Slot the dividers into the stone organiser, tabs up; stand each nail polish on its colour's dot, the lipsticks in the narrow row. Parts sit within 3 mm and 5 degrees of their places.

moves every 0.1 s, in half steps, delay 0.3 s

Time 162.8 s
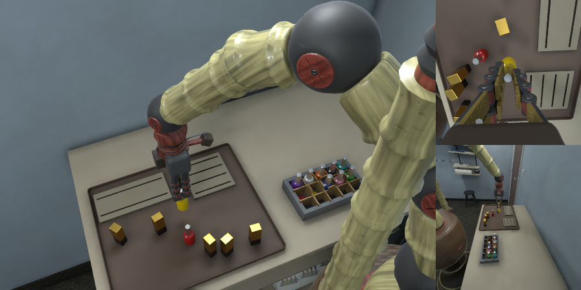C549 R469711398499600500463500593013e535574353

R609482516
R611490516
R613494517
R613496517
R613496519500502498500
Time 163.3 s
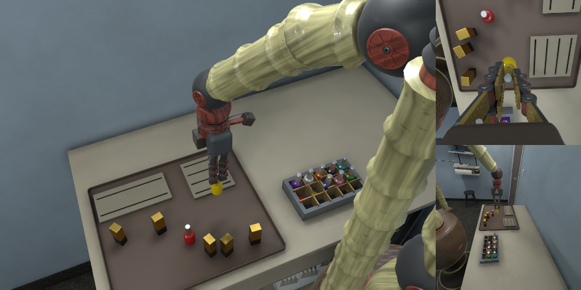C549 R494702403499600500463500593013e552565348

R613498517
R613500517
R611502516
R611504516
R613508517
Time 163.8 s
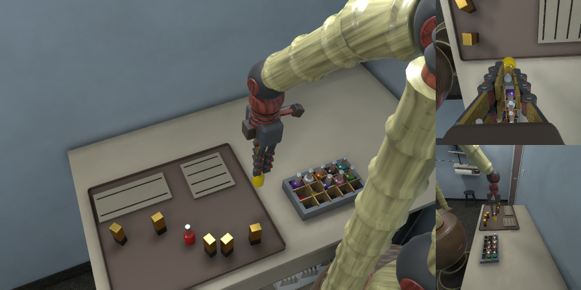C549 R521701408498600499463500593013e566561345

R611516516
R601532516
R585546513
R552550505
R522540501
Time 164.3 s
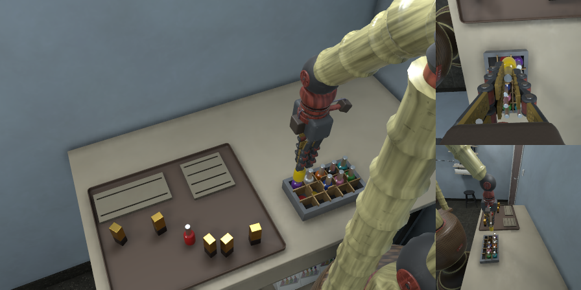C549 R548703412498600499463500593013e574560344

R504522499
hold
R502498498
hold
hold
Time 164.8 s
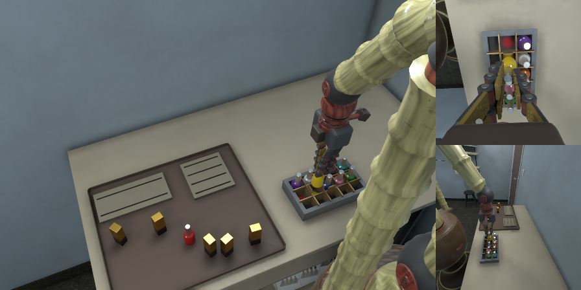C549 R560714414499600499463501593013e576564351

hold
R500512498
R500528498498500498500
R501544496
R500548498
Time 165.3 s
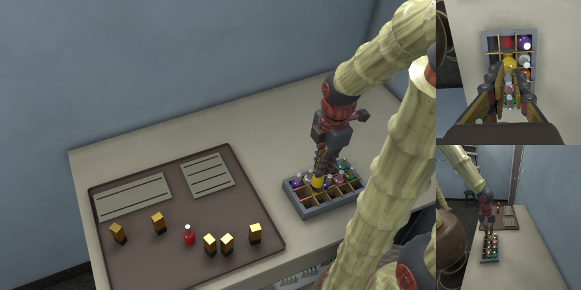C549 R560714414499600500463500593013e576564352

R501546496
R503536497
R503524497
R502514498500500500510
R502504500500500500509
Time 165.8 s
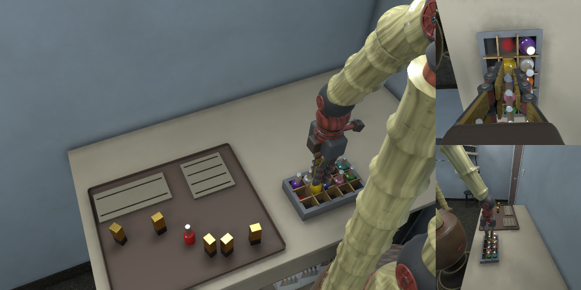C549 R559725414501600498463502593013e573569361

hold
hold
hold
hold
R501496496
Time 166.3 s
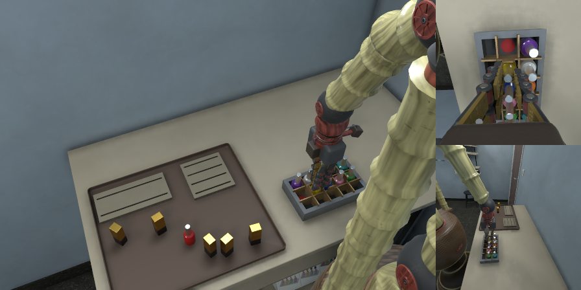C549 R560728414501600498463502593018e572571363

hold
hold
hold
R502480498
R497462497500500500506
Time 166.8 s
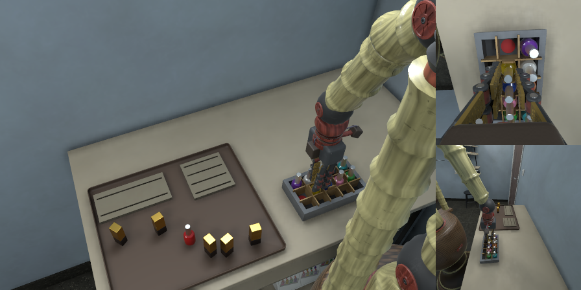C549 R559729414501600498463502593022e572571363

R472446488
R440448474
R412462464
R396478461500500502500
R391490457
R390492459
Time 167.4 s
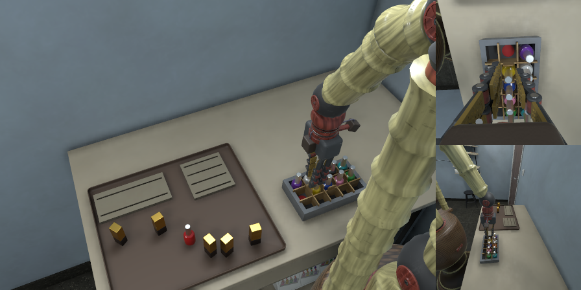C549 R554720412501600499464502593026e572566356

R391496457
R391498455
R391498455
R391496457501500504500
R391498457
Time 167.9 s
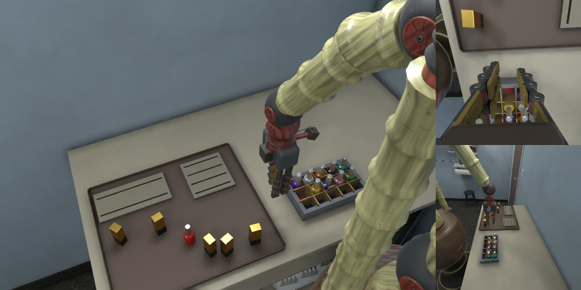C549 R527717402501600499464501593028e562566350

R391500457
R389502457
R391506457
R393512456
R400516459
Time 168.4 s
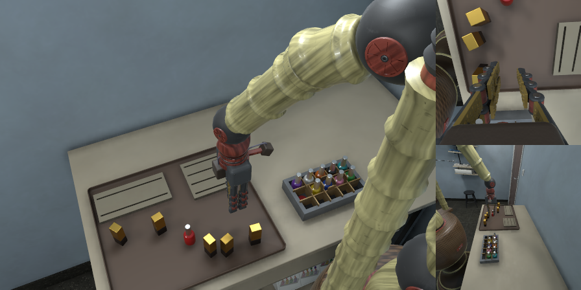C549 R499717392501600500464500593028e549568348

R427522469
R457524480
R484516490
hold
hold
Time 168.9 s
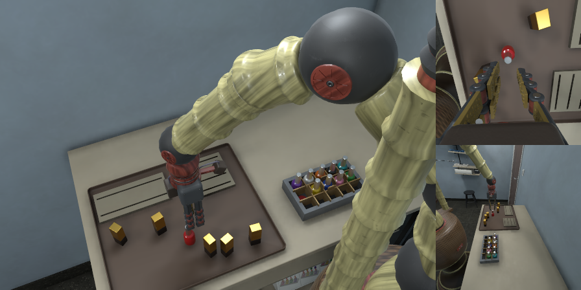C549 R474721383501600500464500593028e534574347

hold
hold
R500512498
R502526498502498502500
R505534497
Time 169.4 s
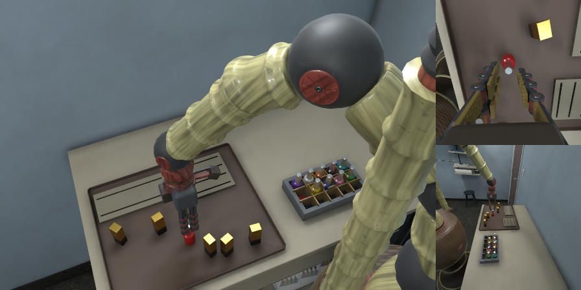C549 R472723382500600500464500593028e532576348

R503528497
R503516497
hold
hold
R502494498500500500481
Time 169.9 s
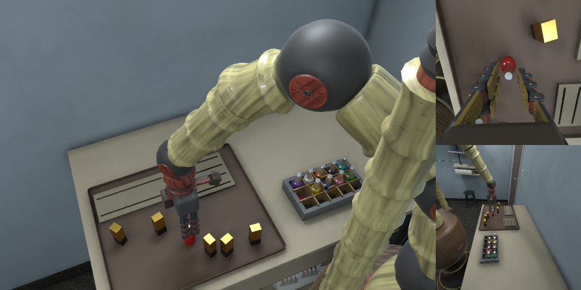C549 R472729382499600500463500593028e529579349

hold
hold
hold
hold
hold
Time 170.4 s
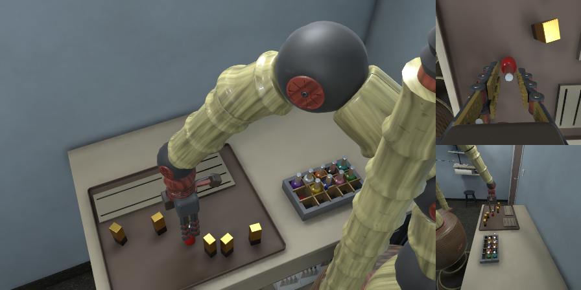C549 R472730382499600500463500593028e529579349

R502498498
hold
hold
R502496498500500500490
hold
